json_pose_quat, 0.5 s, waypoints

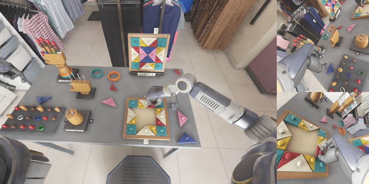R 438 -65 36, 0 0 -100, 29 96 0, 5, tips 15 31 124, 16 59 125, 6 44 67, -10 41 60, -21 41 54. L 411 528 221, 0 0 -100, -82 58 0, 14, tips 15 -27 124, 15 -68 125, 7 -44 74, -10 -40 66, -21 -39 59. Base. Head 2 55. Camera 105 4 618, 57 2 -82, 3 -100 0
{"right": {"position": [0.438, -0.065, 0.036], "rotation": [0.002, -0.145, -0.989, 0.000], "gripper": 0.005, "thumb": [0.015, 0.031, 0.124], "index": [0.016, 0.059, 0.125], "middle": [0.006, 0.044, 0.067], "ring": [-0.010, 0.041, 0.060], "little": [-0.021, 0.041, 0.054]}, "left": {"position": [0.411, 0.528, 0.221], "rotation": [0.003, 0.460, -0.888, 0.001], "gripper": 0.014, "thumb": [0.015, -0.027, 0.124], "index": [0.015, -0.068, 0.125], "middle": [0.007, -0.044, 0.074], "ring": [-0.010, -0.040, 0.066], "little": [-0.021, -0.039, 0.059]}, "base": [0.000, 0.000, 0.000], "head": [0.033, 0.957]}

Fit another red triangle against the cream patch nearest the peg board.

{"right": {"position": [0.437, -0.065, 0.036], "gripper": 0.012, "thumb": [0.015, 0.029, 0.124], "index": [0.016, 0.065, 0.125], "middle": [0.006, 0.045, 0.071], "ring": [-0.010, 0.041, 0.063], "little": [-0.021, 0.038, 0.057]}, "left": {"gripper": 0.015, "thumb": [0.015, -0.026, 0.124], "little": [-0.021, -0.039, 0.058]}}
